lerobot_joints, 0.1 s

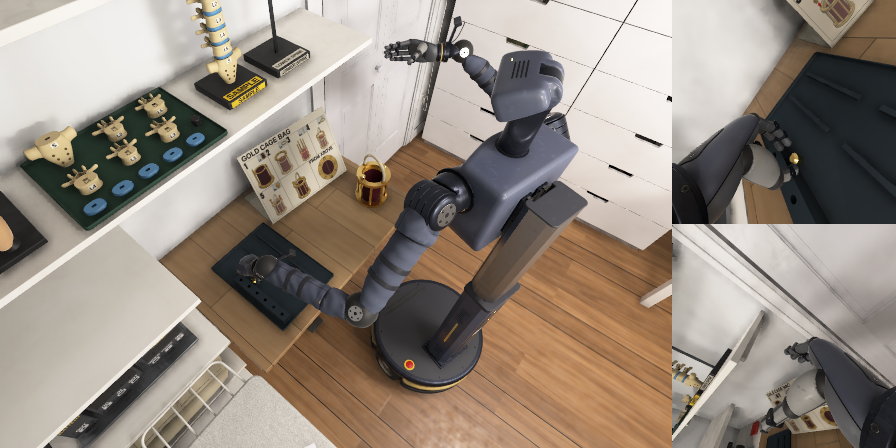R joints 48 43 -25 102 -89 43 -111, 600 -124 1340, 1 100 -4, 100 -1 -9, 96, tips 15 -12 123, 21 106 124, 4 106 125, -13 107 122, -28 104 102. L joints -17 44 25 82 52 -47 -24, 399 627 872, -1 17 -98, -100 -8 -1, 29, tips 17 -25 125, 24 -70 125, 7 -70 125, -10 -40 66, -21 -40 59. Torso joints 827. Base. Camera -257 742 2058, 47 -33 -82, -57 -82 0
{"right_j1.pos": 47.7, "right_j2.pos": 43.0, "right_j3.pos": -25.2, "right_j4.pos": 102.2, "right_j5.pos": -88.6, "right_j6.pos": 43.3, "right_j7.pos": -111.0, "right_grip.pos": 100, "right_thumb_x.pos": 14.9, "right_thumb_y.pos": -12.1, "right_thumb_z.pos": 123.1, "right_index_x.pos": 21.1, "right_index_y.pos": 105.7, "right_index_z.pos": 124.2, "right_middle_x.pos": 3.9, "right_middle_y.pos": 106.3, "right_middle_z.pos": 125.3, "right_ring_x.pos": -12.5, "right_ring_y.pos": 106.7, "right_ring_z.pos": 121.6, "right_little_x.pos": -28.1, "right_little_y.pos": 104.4, "right_little_z.pos": 102.2, "left_j1.pos": -17.3, "left_j2.pos": 44.5, "left_j3.pos": 25.4, "left_j4.pos": 81.9, "left_j5.pos": 52.3, "left_j6.pos": -47.3, "left_j7.pos": -24.4, "left_grip.pos": 31, "left_thumb_x.pos": 17.0, "left_thumb_y.pos": -25.4, "left_thumb_z.pos": 124.8, "left_index_x.pos": 23.5, "left_index_y.pos": -69.5, "left_index_z.pos": 125.5, "left_middle_x.pos": 6.9, "left_middle_y.pos": -70.2, "left_middle_z.pos": 125.4, "left_ring_x.pos": -9.7, "left_ring_y.pos": -40.2, "left_ring_z.pos": 66.2, "left_little_x.pos": -21.1, "left_little_y.pos": -39.5, "left_little_z.pos": 59.2, "t1.pos": 826.8, "forward.pos": 0.0, "left.pos": 0.0, "turn_left.pos": 0.0}

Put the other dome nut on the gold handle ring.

{"right_j1.pos": 47.6, "right_j2.pos": 43.0, "right_j3.pos": -25.2, "right_j4.pos": 102.2, "right_j5.pos": -88.5, "right_j6.pos": 43.3, "right_j7.pos": -111.1, "right_grip.pos": 100, "right_thumb_x.pos": 14.9, "right_thumb_y.pos": -12.0, "right_thumb_z.pos": 123.1, "right_index_x.pos": 21.1, "right_index_y.pos": 105.6, "right_index_z.pos": 124.3, "right_middle_x.pos": 3.9, "right_middle_y.pos": 106.3, "right_middle_z.pos": 125.3, "right_ring_x.pos": -12.6, "right_ring_y.pos": 106.7, "right_ring_z.pos": 121.6, "right_little_x.pos": -28.1, "right_little_y.pos": 104.3, "right_little_z.pos": 102.2, "left_j1.pos": -17.3, "left_j2.pos": 44.5, "left_j3.pos": 25.3, "left_j4.pos": 81.8, "left_j5.pos": 52.4, "left_j6.pos": -47.2, "left_j7.pos": -24.5, "left_grip.pos": 31, "left_thumb_x.pos": 15.1, "left_thumb_y.pos": -24.3, "left_thumb_z.pos": 124.5, "left_index_x.pos": 23.5, "left_index_y.pos": -70.2, "left_index_z.pos": 125.4, "left_middle_x.pos": 7.3, "left_middle_y.pos": -70.5, "left_middle_z.pos": 125.4, "left_ring_x.pos": -9.7, "left_ring_y.pos": -40.2, "left_ring_z.pos": 66.3, "left_little_x.pos": -20.9, "left_little_y.pos": -39.5, "left_little_z.pos": 59.1, "t1.pos": 827.0, "forward.pos": 0.0, "left.pos": 0.0, "turn_left.pos": 0.0}
